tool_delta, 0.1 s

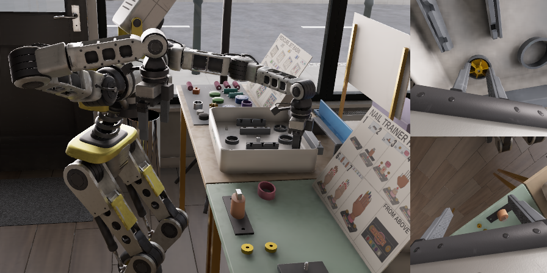R -109 475 1092, 0 100 0, 34 0 94, 110. L 331 693 1440, 0 100 0, 36 0 93, 32. Base. Camera 740, 2 42 91, 100 -4 0

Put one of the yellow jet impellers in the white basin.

L500500500500500500510 B500500500
